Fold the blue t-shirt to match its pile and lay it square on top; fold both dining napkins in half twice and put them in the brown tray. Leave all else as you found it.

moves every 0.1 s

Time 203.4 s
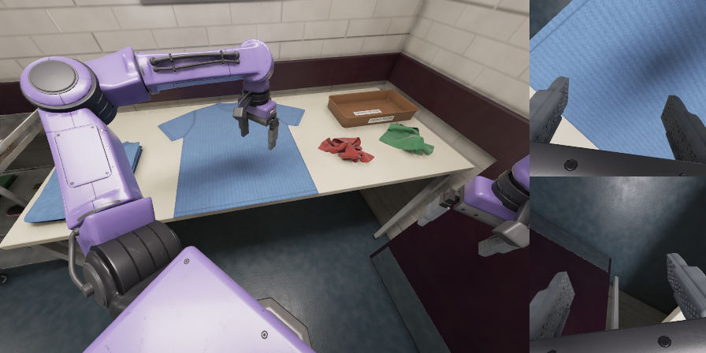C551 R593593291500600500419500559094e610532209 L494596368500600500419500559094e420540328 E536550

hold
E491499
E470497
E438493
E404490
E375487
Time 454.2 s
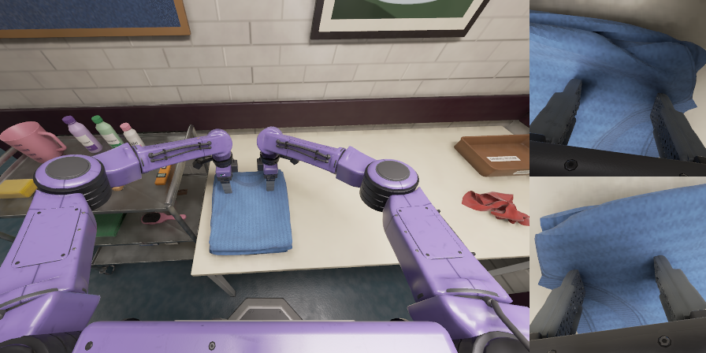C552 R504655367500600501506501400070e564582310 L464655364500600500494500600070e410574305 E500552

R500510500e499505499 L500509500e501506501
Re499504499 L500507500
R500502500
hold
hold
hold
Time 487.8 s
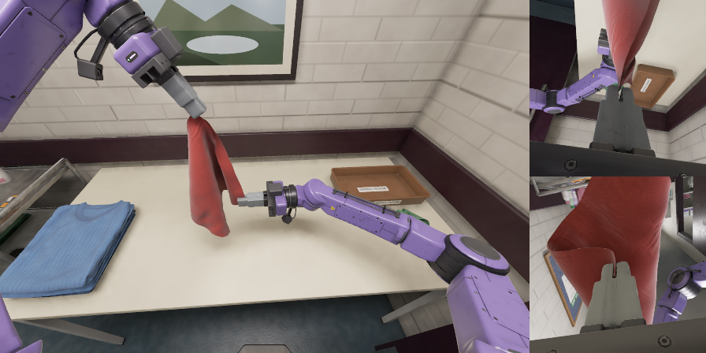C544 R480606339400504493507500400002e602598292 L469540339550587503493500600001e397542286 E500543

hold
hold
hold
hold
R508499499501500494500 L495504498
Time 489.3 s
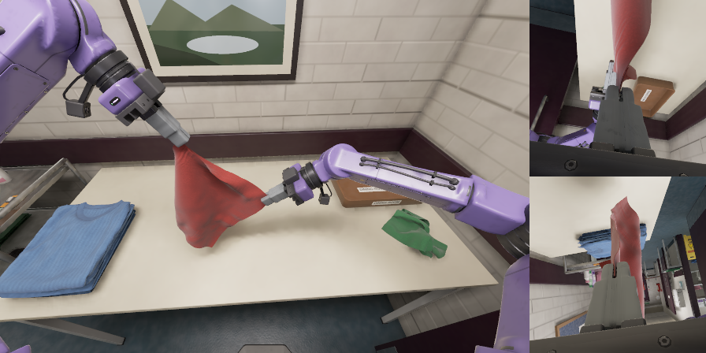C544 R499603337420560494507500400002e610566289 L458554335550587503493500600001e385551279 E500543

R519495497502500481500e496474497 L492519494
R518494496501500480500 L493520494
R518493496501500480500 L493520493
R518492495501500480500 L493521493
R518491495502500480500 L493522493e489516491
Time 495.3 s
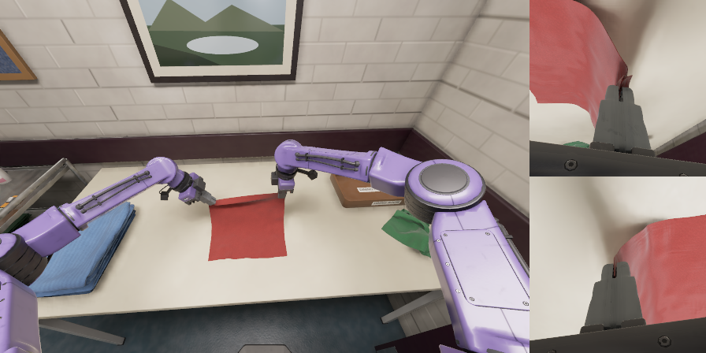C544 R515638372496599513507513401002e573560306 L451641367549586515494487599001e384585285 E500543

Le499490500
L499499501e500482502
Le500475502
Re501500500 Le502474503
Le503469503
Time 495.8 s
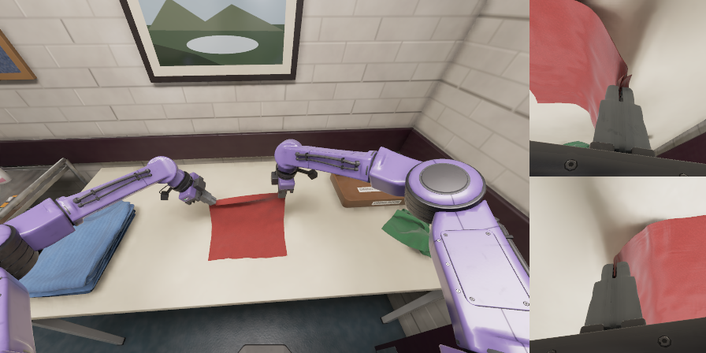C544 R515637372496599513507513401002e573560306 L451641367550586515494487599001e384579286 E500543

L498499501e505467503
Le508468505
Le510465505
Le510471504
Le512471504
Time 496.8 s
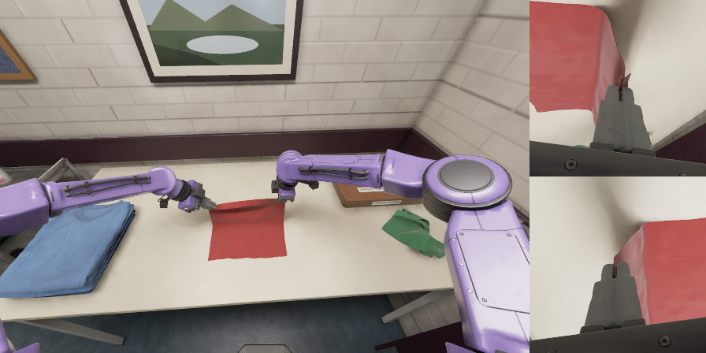C544 R515640366495596526507526404002e578556304 L451643362549584525494475597001e387558285 E500543

R501513480513500501500 L501510484513499501500
R502513482512500501500e509490494 L501512484513500502500
R502514482512500501500e507494496 L501513484512500502500
R501515483512500501500 L501514484512500501500
R501515483512500501500 L502514484512500501500
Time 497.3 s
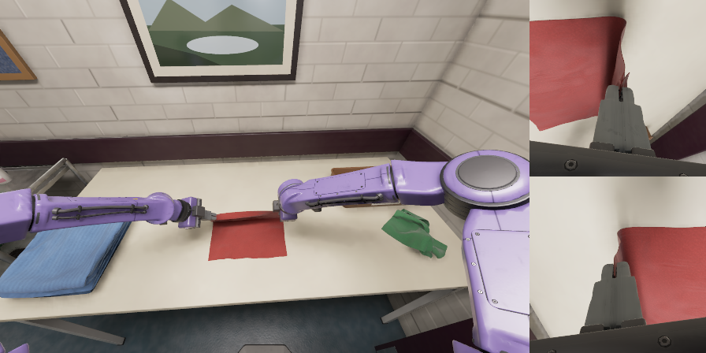C544 R516646359494590543506543410002e582552301 L452649355547578540494457590001e386553281 E500543

R501515484512500501500 L503515484512501500500
R502515484512500501500 L501514485512500501500
R502516484512500501500 L500513486512500501500
R501515484512500501500 L499513486513499501500
R501514483512500501500 L500513485513499501500
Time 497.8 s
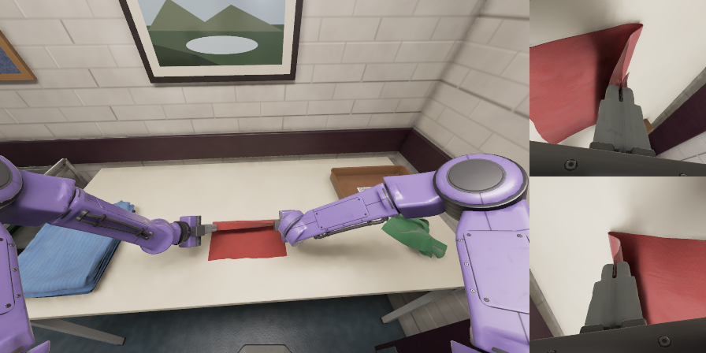C544 R516654350492579560505561421002e581555302 L452656347547569556495439579001e405541291 E500543

R500514483512500501500 L500514484512499501500
R501514482511500501500 L500513484511500501500
R501514482511500501500 L501513484511500501500
R502514482511500500500e498525506 L501513483511500501500
R502514482511500500500e499528505 L501513483511499501500
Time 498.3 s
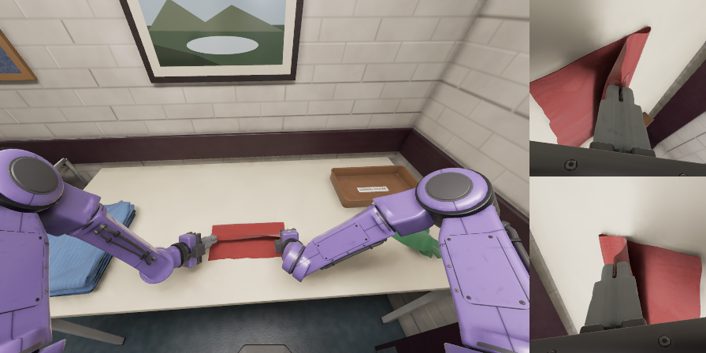C544 R517661342492567574505574433002e581564305 L453663340546558567496426567001e409548297 E500543

R501513482511500500500e496527505 L501512483511499500500
R501513482511500501500e496528504 L501512482511500500500
R501510484510500501500 L500510485510500501500
R501507490 L500507490
R501502496503500500500
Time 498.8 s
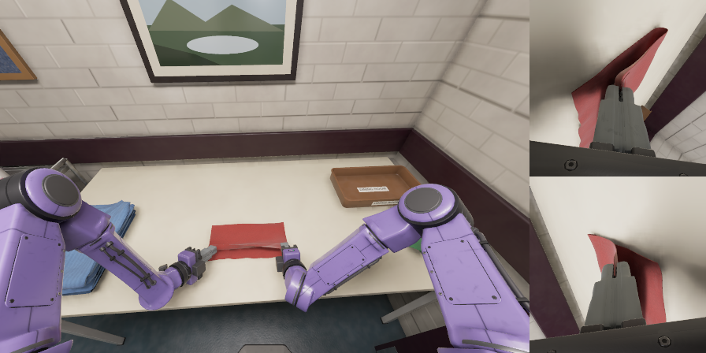C544 R517665336491556582504583444002e580575306 L453667333545549575497417556001e407559300 E500543

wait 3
R500500500
hold
L500500501
hold
hold
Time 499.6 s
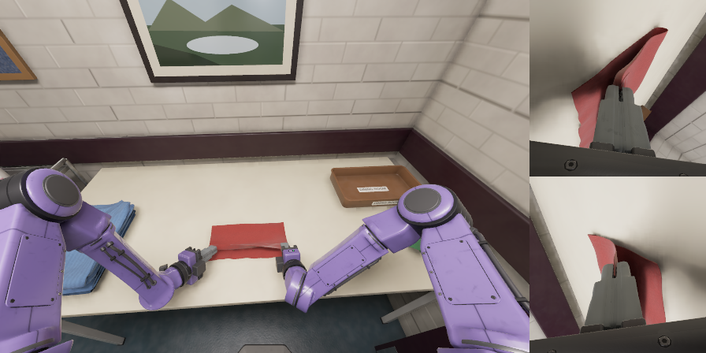C544 R517665336491556582504583444002e580576306 L453667334545549575497417556001e407559300 E500543

hold
R500500500500500500526 L499500500500500499518
hold
hold
hold
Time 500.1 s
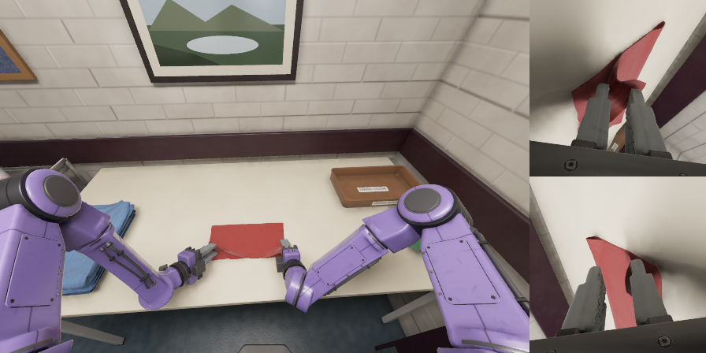C544 R517665336491556582504583444028e580576306 L453667334545549575496417556019e407559300 E500543

hold
hold
R501498496499500500500 L500498496
R502496493498500500500 L500496492498500500500
R502494491497500500500 L499495490497500500500
R502493490497500500500 L500494489496500500500
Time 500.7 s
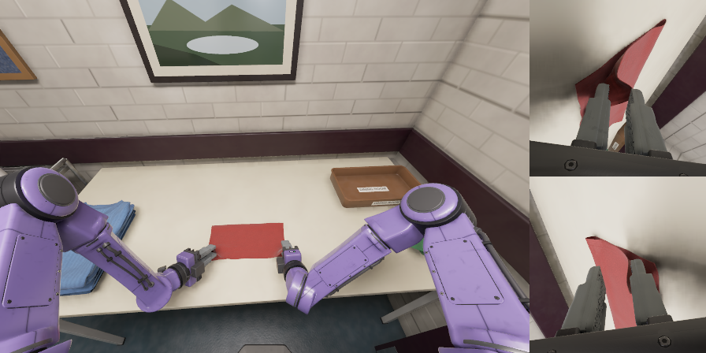C544 R518664334491558581504582442028e581574306 L453666331545550574496418558019e407558299 E500543

R502493488495500500500 L500493488495500500500
R501492486493500499500 L501492485494500500500
R501490485492500499500 L501491485493500499500
R501488485492500499500 L501489485492500499500
R501485487489500499500 L502485487489500499500
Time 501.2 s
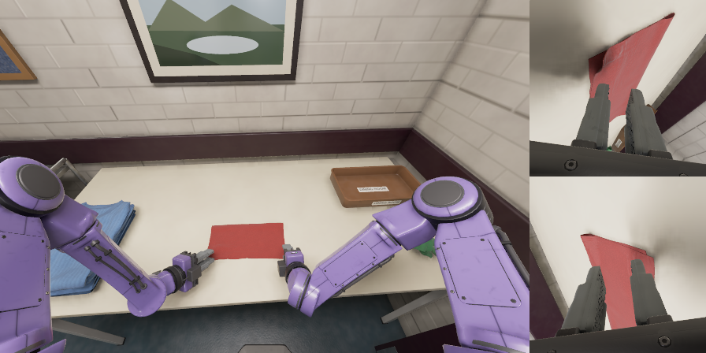C544 R518660327491566575505575434028e584568305 L453662325545557569495425565019e407550297 E500543

R501481489485500499500 L502481487485501499500
R501475490483500499500 L502477488483500499500
R501473490484500499500e516468485 L501475489483500499500
R500481493489500499500 L500482493489500500500
R499491497 L500491497495500500500
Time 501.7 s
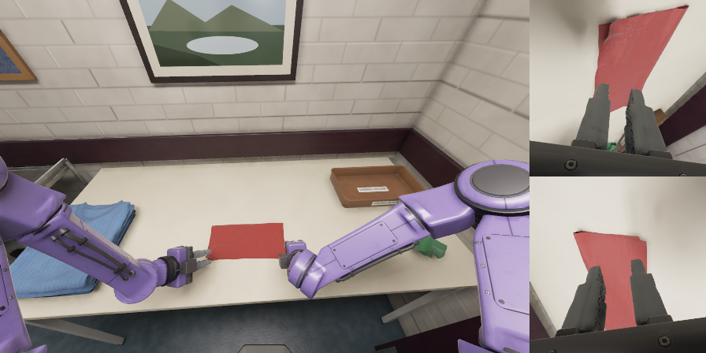C544 R519650323492581558506558419028e589555300 L453652320546570554494442581019e410532287 E500543

hold
hold
hold
R495499503498506504518 L496495502497499497530
R489498507496512507500 L493490504495498494500
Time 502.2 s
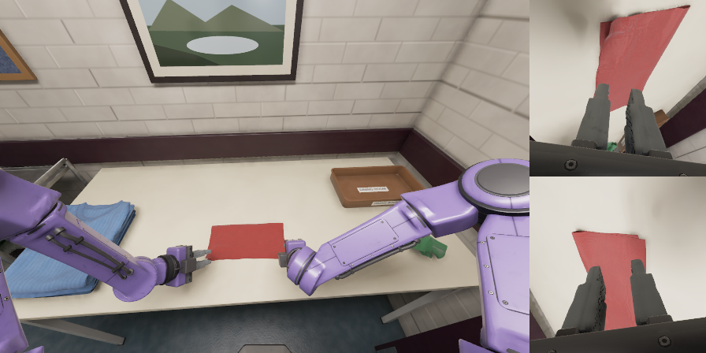C544 R518650323493582557504557418028e589555299 L453652320547571553493443582020e409531285 E500543

R485497510495517508500 L489487507493497492500e464498470
R483497510495517508500 L489487507493497491500e461502468
R484498509495517508500 L489487507492497492500e459506465
R484499509495517509500 L491486506492497492500e460510465
R485499509495517509500 L491486506493497492500e470508471
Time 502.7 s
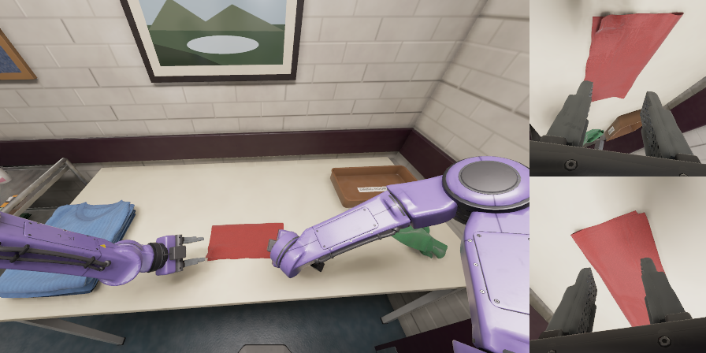C544 R511648327496586551474549417046e584556302 L449645323554570547483455588049e392532271 E500543

R485499509495517509500 L490486507493497492500e492497485
R485499510496517508500 L490487507493497492500
R485500510496516508500 L491487507492497492500
R486500510495516509500 L492486506492497492500
R485500509495517509500e491507504 L492486505492498492500
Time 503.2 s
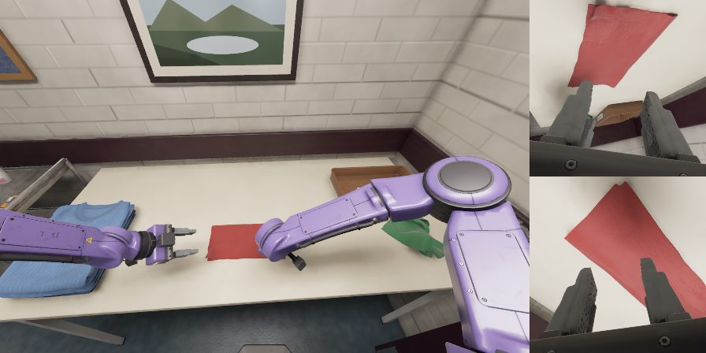C544 R504648331498589546449539423046e578557304 L444640326560568542474466591049e396527269 E500543

R485499509495517508500 L491486505493499491500
R484500509496517507500 L491486506494502490500
R483501510496517507500 L490486506495504490500
R482503510496518507500 L491486506496506490500
R481505510496518507500e481510505 L491486505496507490500
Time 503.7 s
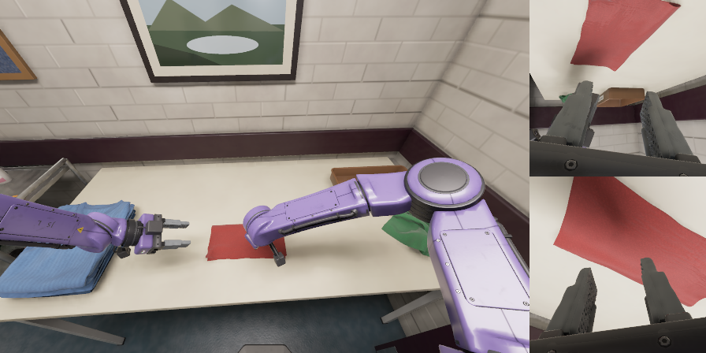C544 R496649336499592539423524441046e571559306 L440632329571562533473481594049e402524272 E500543

R481506511496518506500 L492485506496507489500
R481507511496518506500 L491486505496507489500
R482508511496518506500 L491486505496507489500e495510508
R483510510496518507500 L491486505497507489500e499510511
R484510509496518507500 L492485506497507489500e499510511
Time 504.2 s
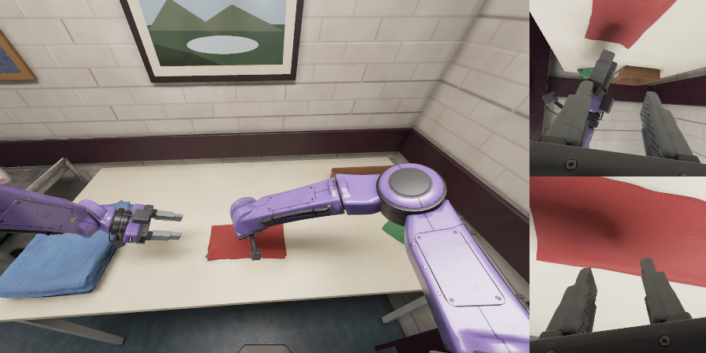C544 R488652341500594533407513465046e562564308 L436626331584550521481491598049e401528275 E500543

R487511509496517506500 L492485506497507490500e499511512
R488511508496517506500 L492485506496507490500e498512512
R491512507496517506500 L492486505496507489500e496514512
R493511506496516506500 L493486505497506488500e495516512
R497513504497511504500 L494487506499504485500e491518510
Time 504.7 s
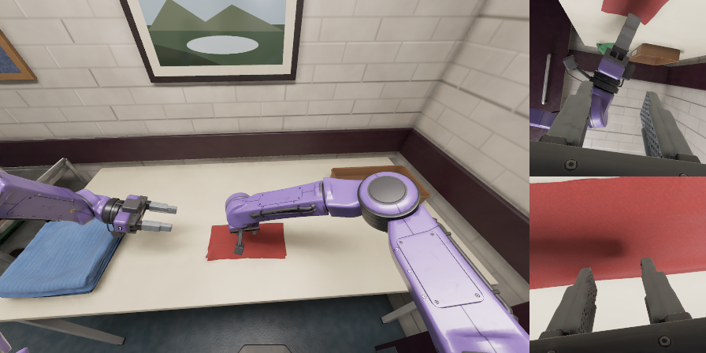C544 R482658345499596527400502491046e556570308 L432619334593536508492499600049e400533281 E500543

R498515503499505502500 L494487506500502483500e485522506
R500518502 L493487506501501481500e485524507
R499518502 L493488505502500481500e494521511
R500512501 L495492504501499487500e502513512
hold
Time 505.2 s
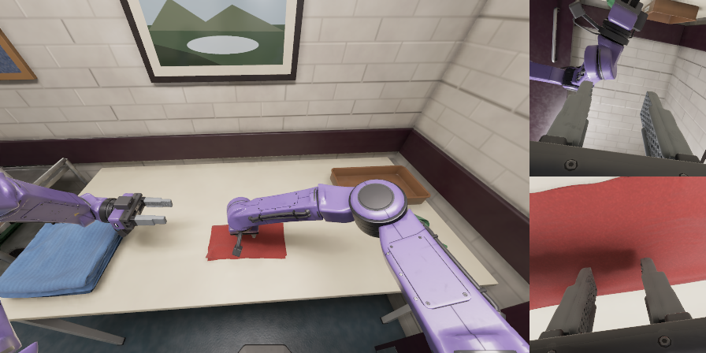C544 R482665346499597526400500496046e554575309 L429614336599511506494500600049e396542285 E500543

L501498501
hold
hold
hold
hold
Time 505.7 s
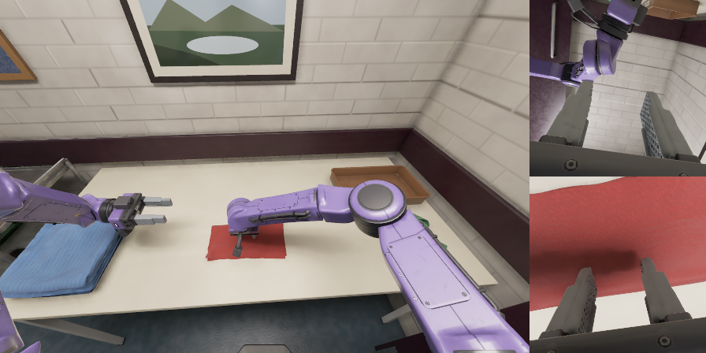C544 R482665346499597526400500496046e554575309 L429613337599509507493500600049e397543286 E500543

R500507500
R501514500
R501516500
R501513500
R500509500
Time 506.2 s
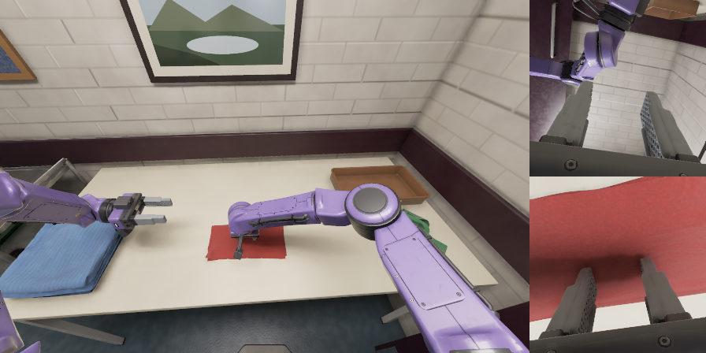C544 R482670346499597526400500496046e553577308 L429613337599509507493500600049e397543286 E500543

R500508500
R500505500
hold
hold
hold
R500502500500500500490
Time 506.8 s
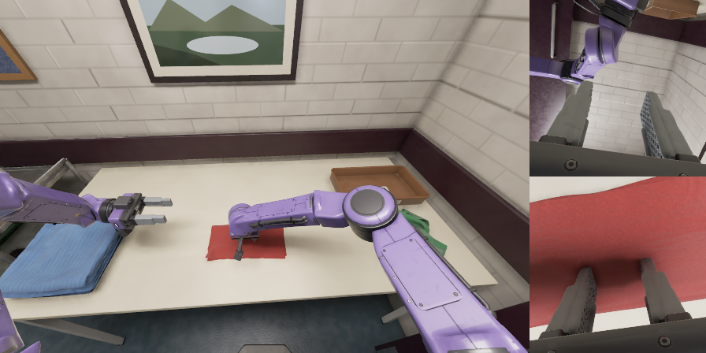C544 R482672346499597526400500496046e552578309 L429613337599509507493500600049e397543286 E500543

R500502499500500500490
R500502499500500500490
R500502499500500500490
R500502500500500500490e502505500
R500502500500500500490 L500500500
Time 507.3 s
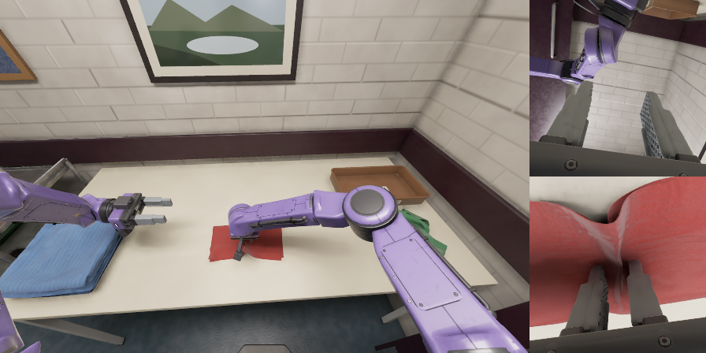C544 R482672346499597526400500496023e552579309 L429613337599509507493500600049e397543286 E500543

R501502500500500500490
R501502500500500500492
R501502500500500500493
hold
hold
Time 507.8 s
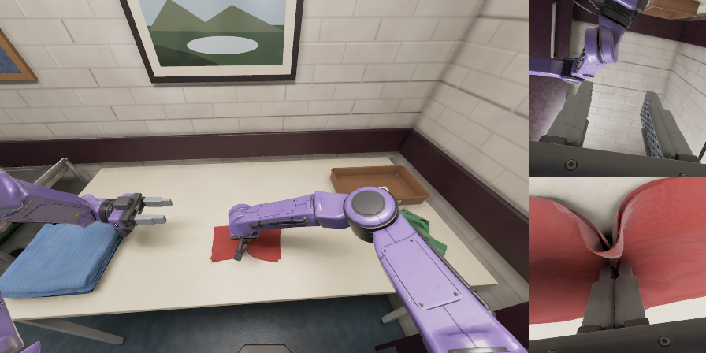C544 R482672346499597526400500496005e553579309 L429613337599509507493500600049e397543286 E500543

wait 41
R500491500
R500480500
R500471501500500500495
R500470500
R501470500e506485500
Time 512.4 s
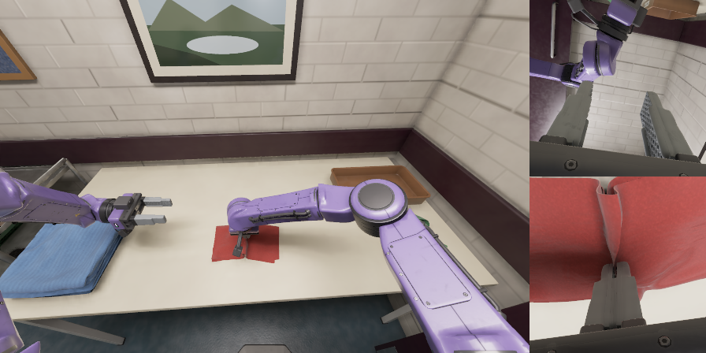C544 R482663346499597526400500496002e554573309 L429613337599509507493500600049e397543286 E500543

R500470499e508484499
R500470500e506485499
R500470500e506483498
R500470500e505484498
R501470500e505485498
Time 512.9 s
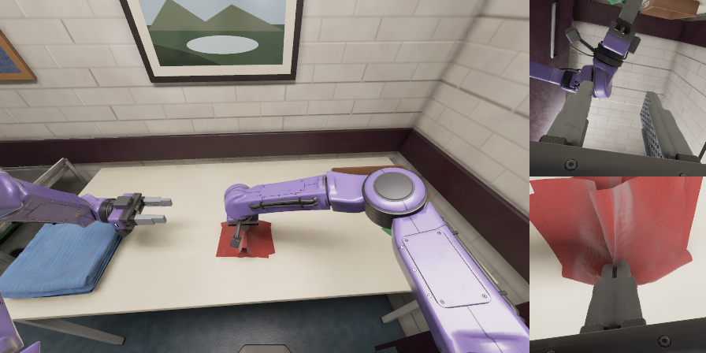C544 R482649346499597526400500496002e557566308 L429613337599509507493500600049e397542286 E500543

R501470500
R503470501
R505468501
R509466503e512484496
R516467506e518486496
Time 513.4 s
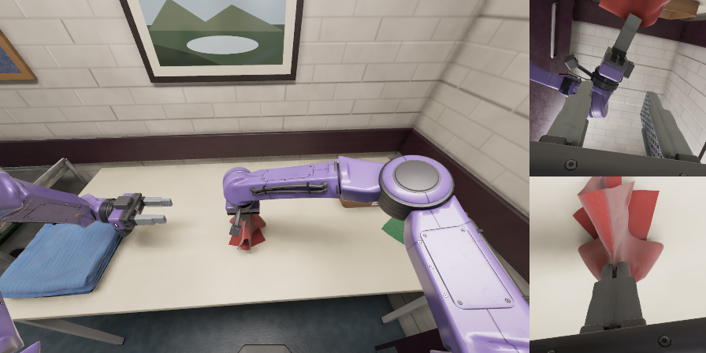C544 R484635347499597526400500496002e561558306 L429613337599509507493500600049e397543286 E500543

R523469509e523487495
R529472511500499500500e524488495
R529475511e525490494
R520483508
hold
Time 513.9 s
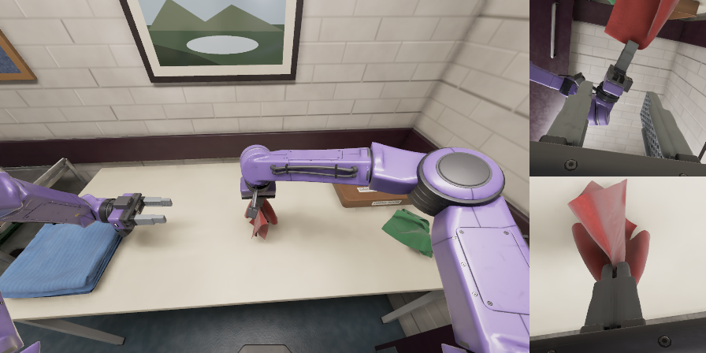C544 R495622351498597526400499495002e571553304 L429613337599509507493500600049e396543286 E500543

hold
hold
hold
hold
hold
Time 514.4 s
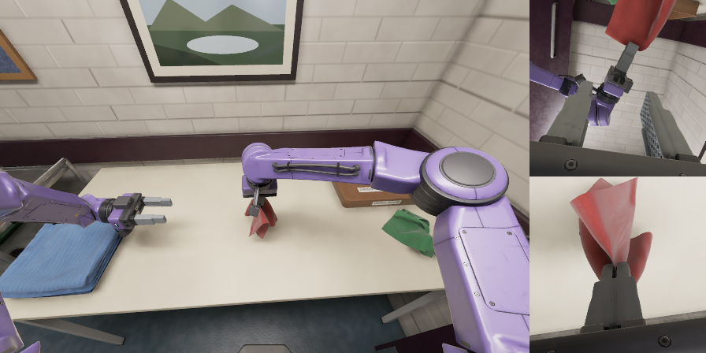C544 R495622351498597526400500495002e572553304 L429613337599509507493500600049e397542286 E500543

hold
hold
hold
hold
hold
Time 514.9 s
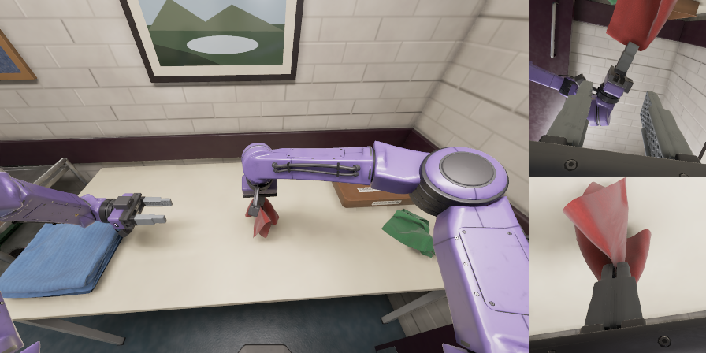C544 R495622351498597526400500495002e572553304 L429613337599509507493500600049e397542286 E500543

hold
hold
hold
hold
hold
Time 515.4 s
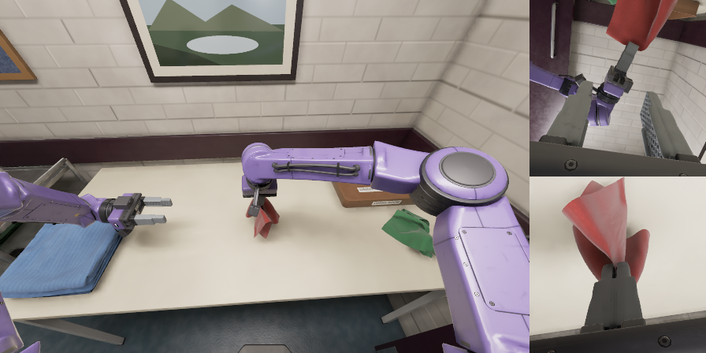C544 R495622351498597526400500495002e572553304 L429613337599509507493500600049e397542286 E500543

hold
hold
hold
hold
hold
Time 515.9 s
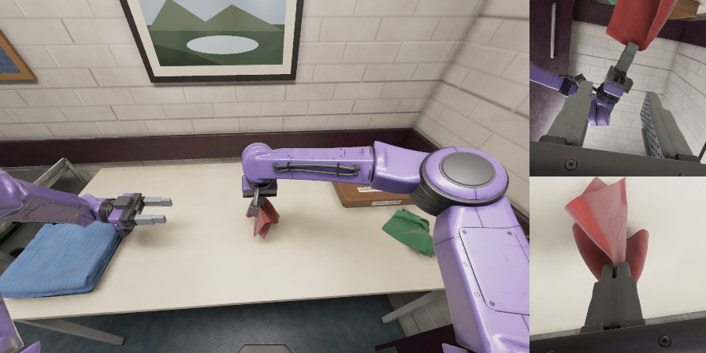C544 R495622351498597526400500495002e572553304 L429613337599509507493500600049e397542286 E500543

hold
hold
hold
hold
hold
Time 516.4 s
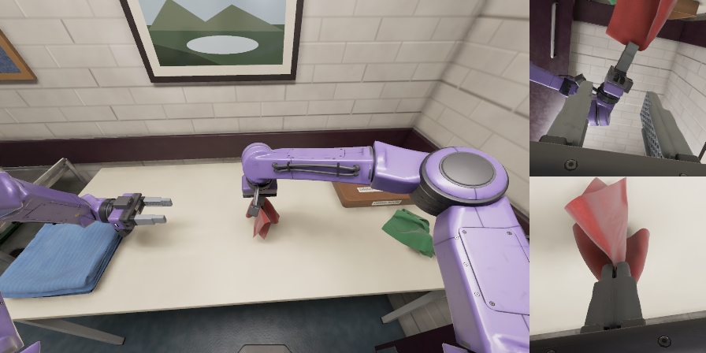C544 R495622351498597526400500495002e572553304 L429613337599509507493500600049e397542286 E500543

hold
R497488498500507500500
R494476496500514500500
R491467495500519499500e481477493
R490466494500520499500e480478492
R490467494500520500500e479479491
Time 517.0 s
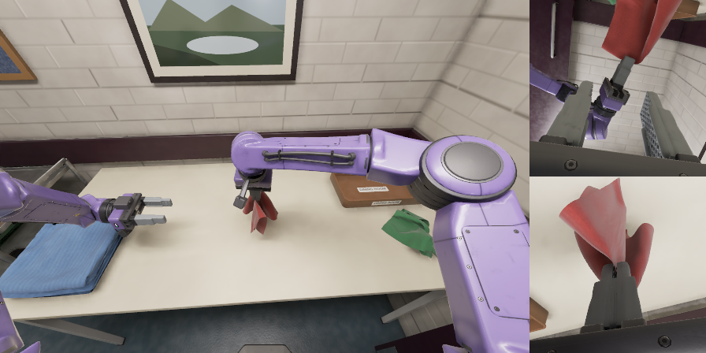C544 R492612350504597526401500515002e566546302 L429613337599509507493500600049e397543286 E500543

R490467494500520500500e479479489
R490468493500520500500e478480489
R489468493500520500500e477481488
R489469492500520500500e477483487
R489469492500520500500e476484487
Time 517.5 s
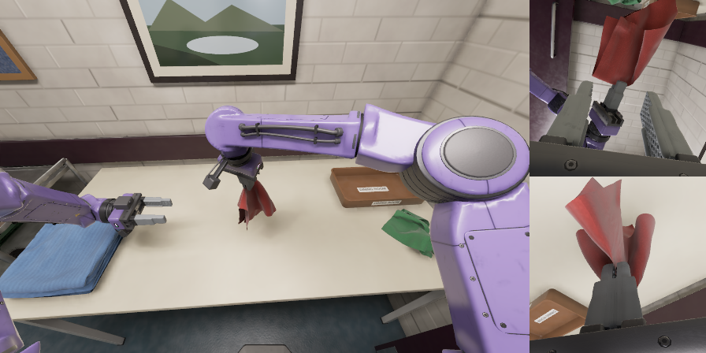C544 R488597347512597523411500546002e556536296 L429613337599509507493500600049e397543286 E500543

R488470492500520500500e476486486
R488470492500520500500e475487486
R488470491500520500500e474490485
R487470490500520500500e473492485
R487471490500520500500
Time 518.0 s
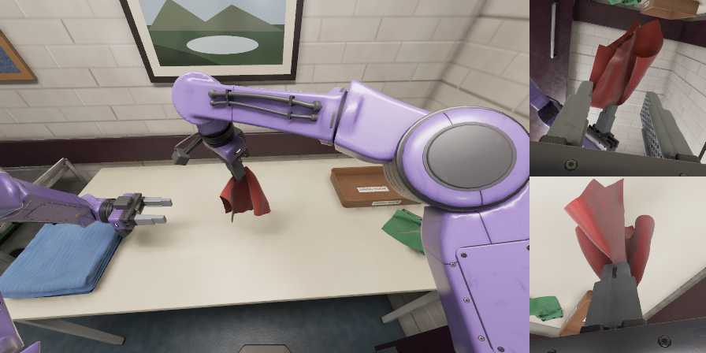C544 R482583343519597518431500572002e544531290 L429613337599509507493500600049e397543286 E500543

R487473490500518500500
R492482493500512500500
R496492497
R500498500500502500500
hold
